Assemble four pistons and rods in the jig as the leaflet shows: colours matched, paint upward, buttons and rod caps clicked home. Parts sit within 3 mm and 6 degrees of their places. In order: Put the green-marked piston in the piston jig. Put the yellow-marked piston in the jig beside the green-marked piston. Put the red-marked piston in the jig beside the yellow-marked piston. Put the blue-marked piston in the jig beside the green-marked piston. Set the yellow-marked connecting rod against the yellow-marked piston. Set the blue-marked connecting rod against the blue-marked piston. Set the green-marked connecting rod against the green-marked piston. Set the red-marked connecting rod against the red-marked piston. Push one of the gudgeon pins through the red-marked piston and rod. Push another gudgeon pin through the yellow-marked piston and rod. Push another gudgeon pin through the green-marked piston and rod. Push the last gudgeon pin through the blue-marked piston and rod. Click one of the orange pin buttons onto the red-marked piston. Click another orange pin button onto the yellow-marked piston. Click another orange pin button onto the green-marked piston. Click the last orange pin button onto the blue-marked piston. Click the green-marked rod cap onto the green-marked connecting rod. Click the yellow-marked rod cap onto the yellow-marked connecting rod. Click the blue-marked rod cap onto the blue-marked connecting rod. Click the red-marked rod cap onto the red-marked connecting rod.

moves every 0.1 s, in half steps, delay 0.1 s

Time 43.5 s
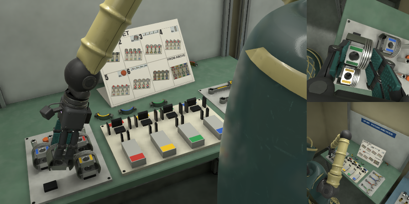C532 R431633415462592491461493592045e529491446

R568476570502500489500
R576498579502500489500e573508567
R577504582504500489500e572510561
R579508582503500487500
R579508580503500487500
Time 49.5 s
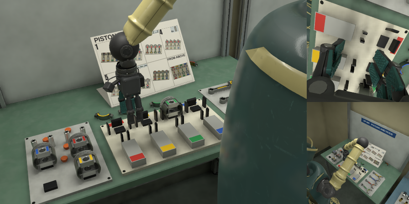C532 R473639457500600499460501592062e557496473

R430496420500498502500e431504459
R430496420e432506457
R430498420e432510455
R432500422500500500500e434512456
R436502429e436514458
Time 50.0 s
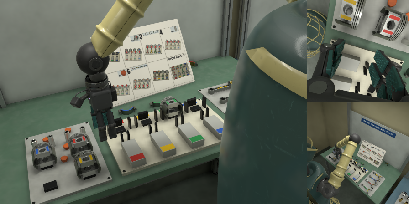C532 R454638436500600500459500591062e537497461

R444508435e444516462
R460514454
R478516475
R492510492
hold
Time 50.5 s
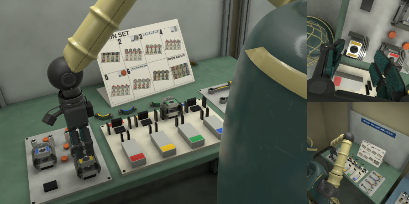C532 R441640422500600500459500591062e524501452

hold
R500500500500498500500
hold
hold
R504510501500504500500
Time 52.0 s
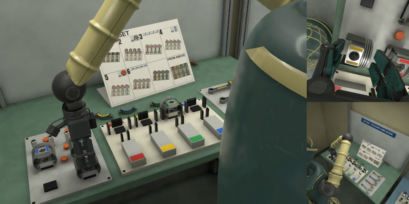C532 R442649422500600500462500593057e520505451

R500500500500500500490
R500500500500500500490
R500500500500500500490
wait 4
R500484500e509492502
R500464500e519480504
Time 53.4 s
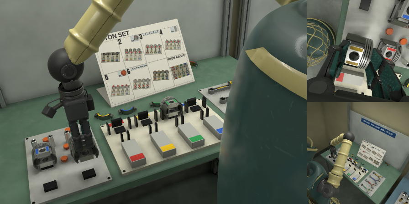C532 R443633423500600500462500593045e529496453

R556486587e570492551
R561504590e566502552
R559506591e565504548
R558508589e563506547
R561508590e564508544
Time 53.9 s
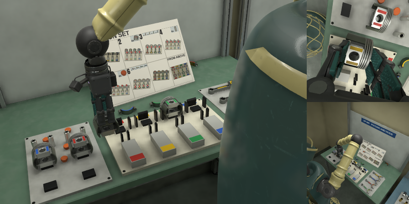C532 R458628446500600500462500593045e548494466

R561508590e565508542
R559508591500498500500e565512540
R558510589e565514538
R558512587e562516537
R554516582e553520533
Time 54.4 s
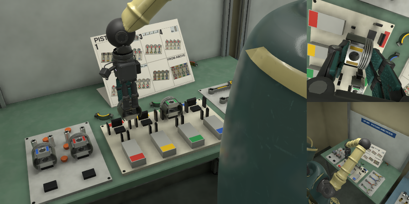C532 R474632470500600499462501592045e566497477

R548524571e541522527
R529528544e523520519
R513526522e503516512
R504514507e495508503
Re496500499
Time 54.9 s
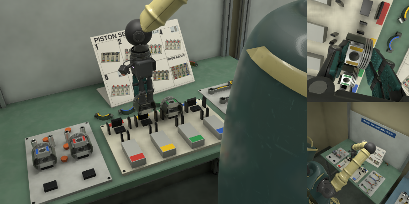C532 R484638486500600499462501592045e576503484

hold
hold
R500508498502498500500
R500520498
R500528498
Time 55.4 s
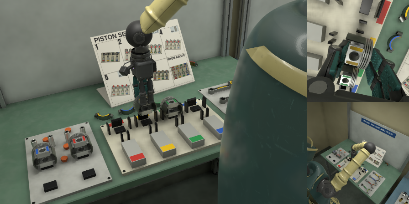C532 R484639486500600500461500592045e575503484

R500528500
R502526500e494518508
R500520500
R500516500
R500514498
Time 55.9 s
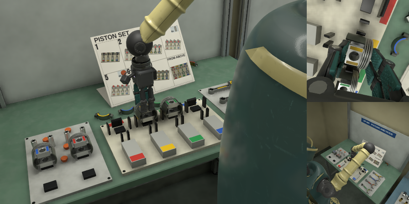C532 R484647486500600500461500592045e572507485

R500508498
hold
hold
R500502500500500500511
hold
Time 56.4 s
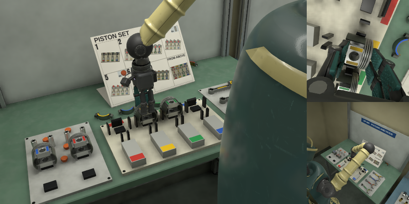C532 R484649486500600500461500592045e571508486

hold
hold
hold
hold
R497484497
R490468492500500500506
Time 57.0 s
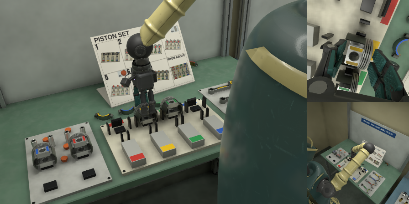C532 R484649486500600500461500592056e570508486

R472458476
R449458459e470482478
R429468445e446490474
R419484435e431498471
R416492432e425504469
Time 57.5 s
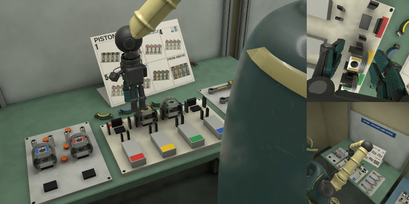C532 R474640478500600500461500592062e565504481

R416494434e424508467
R416494434e426508464
R416496434e428512464
R416496432e430514463
R418498433e431516461
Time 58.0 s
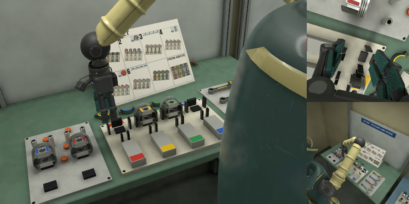C532 R452638460501600500461500592062e544505472

R424500438e435518462
R432506446
R452514462
R475518479
R490510492
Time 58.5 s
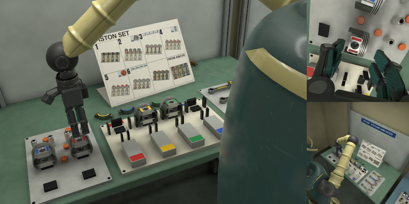C532 R433639446501600500461500592062e528511462

R498502499
hold
hold
R502510501
R504522501
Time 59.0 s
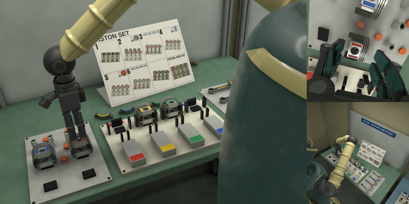C532 R431641444500600500461500592062e526512462

R504532501500500502500
R502532500
R500526500
R500518500e496516507
R500510500e499510506
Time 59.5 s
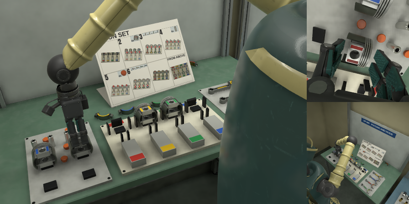C532 R432648445500600500461500592062e524515462

hold
hold
R500498498500500500460
R500500500500500500460
R500500500500500500460
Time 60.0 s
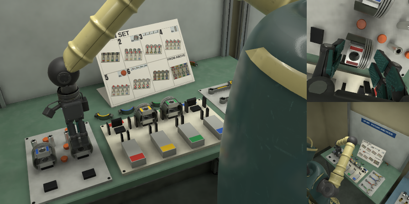C532 R432649445499600500461499592061e524516462

R500500500500500500460
R500500498500500500490
R500500500500500500490
R500500500500500500490
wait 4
R500486500
R502470500
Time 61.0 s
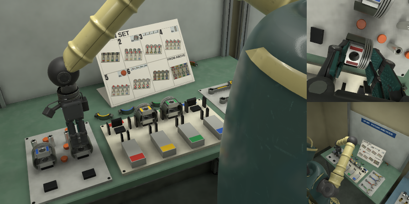C532 R432649445500600500461500592045e524516463

R505444503
R511428510
R531434534e551466523
R550454556
R562476572
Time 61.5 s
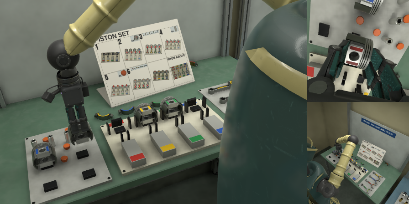C532 R435636448500600501461499592045e531508464

R567490575
R567496573e565494540
R564500569e563500539
R558512564e553504533
R550520556e539508528
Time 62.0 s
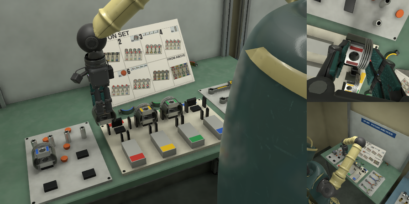C532 R452633467499600500461499592045e549504474

R531522536e523510519
R516520515
R505512503
hold
hold
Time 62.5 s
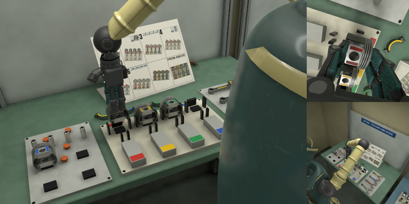C532 R460639475499600500461500592045e555507479

hold
R500508500
R500518500
R498528500
R498530500
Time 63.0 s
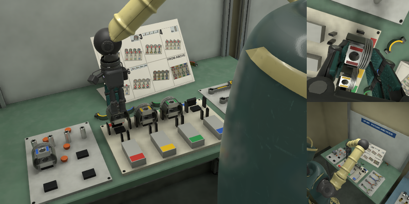C532 R460641476499600500461500592045e554508479

R500526500
R500520500
R500516500
R500514500
R500508500
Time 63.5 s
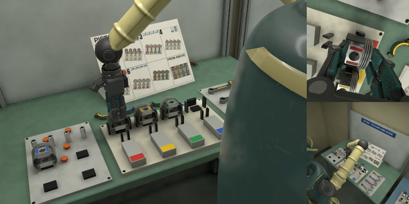C532 R460648476499600500461500592045e551512479

hold
hold
R500498500
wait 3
R500500500500500500511
hold
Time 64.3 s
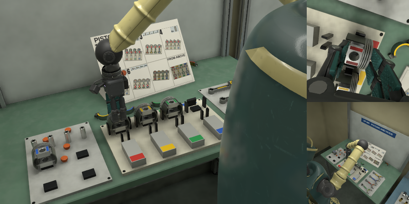C532 R460649476499600500461500592045e551512480

hold
hold
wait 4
R501498498
hold
hold
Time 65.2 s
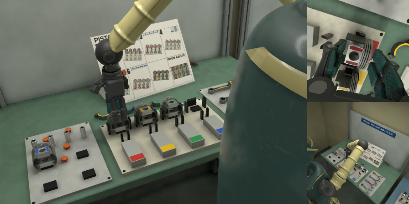C532 R460649476499600500461500592056e551512480

R500500500
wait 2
R497488497
R492474494500500500506
R473462480
R448458461
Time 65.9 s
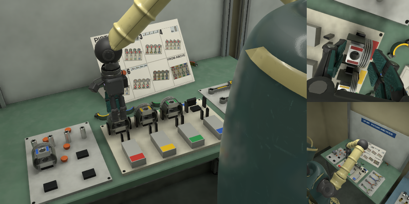C532 R460646475499600500461500592058e551510479

R427466443e449496467
R418482433e436508464
R414492432500498500500e429516461
R414494434e426520458
R414494432500498500500e430520457
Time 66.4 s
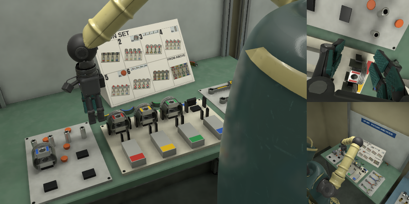C532 R441639461500600500460500592062e537510470

R414496432e432524455
R414496432e433524452
R414496432500498502500e433528450
R419500437e437530451
R426506439e442534454
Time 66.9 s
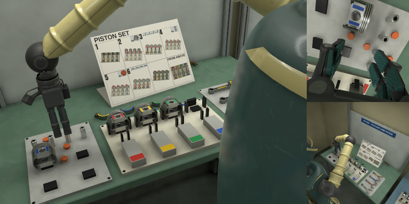C532 R418638443500600500459500591062e518517458

R445510458
R467518475
R487514491
hold
hold
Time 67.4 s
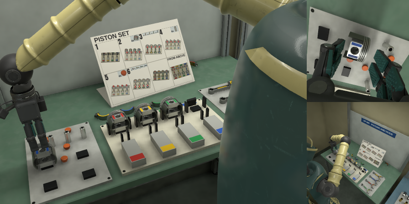C532 R405641433500600500459500591062e508524450

R500500500500498500500
hold
hold
R502510500500504500500
R504520499500506500500
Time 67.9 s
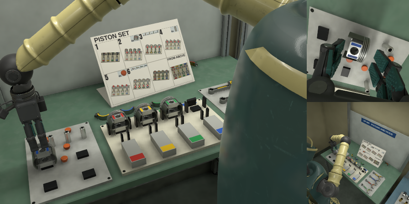C532 R405641433500600500458500591062e508524450

R504530499500504500500
R502532500500502500500
R502528500500502500500
R502518501
R500508502
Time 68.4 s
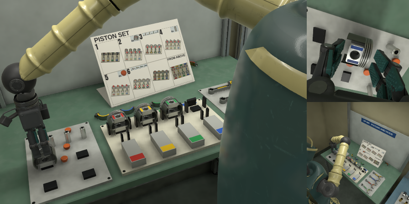C532 R405648433500600500461500592062e506527449

R500502500
hold
R500500500500500500460
R500500500500500500460
R500500500500500500460
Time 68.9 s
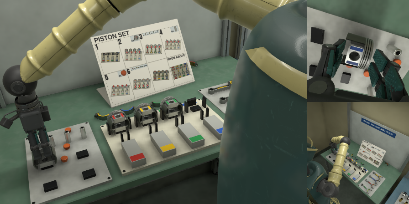C532 R406649434500600500462500592050e506528449

R502500500500500500460
R500500500500500500490
R500500500500500500490
R500500500500500500490
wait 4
R500482498
R500462498
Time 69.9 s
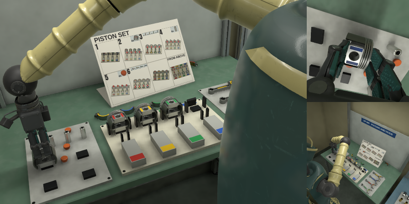C532 R406649434500600500462500592045e506528449

R500430500e519462502
R507410503e529452508
R528410516e545440518
R555428532e560438529
R579454545e572444543
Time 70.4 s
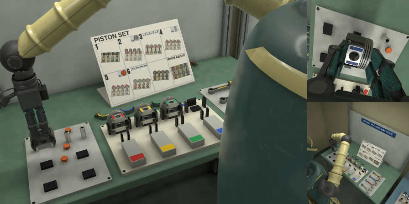C532 R409630436500600500462500592045e512517451

R593478552e575454548
R597492555e577460547
R598498557e579466547
R598498557e579470545
R598498557e580474541
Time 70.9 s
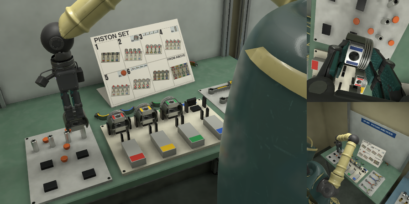C532 R434626450500600500461500592045e533504462

R598498557e581476538
R597498555e583478538
R597498555e582480534
R598498557e584484532
R598498557e587486531
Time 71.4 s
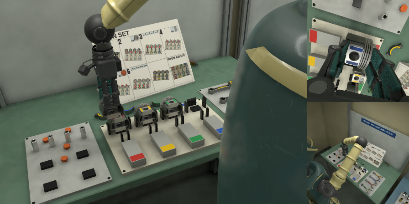C532 R460626465500600500461500592045e555498473

R597498555e589488528
R597498555e588490524
R597498555e589494522
R596496557e593496521
R598498557e592498517
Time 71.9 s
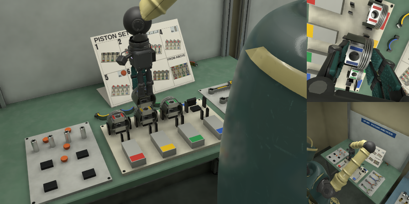C532 R487626480500600500461500592045e580495480

R598498557e594500515
R597498553e595504512
R597498555e596506508
R597498555e596508504
R595502555e591514503
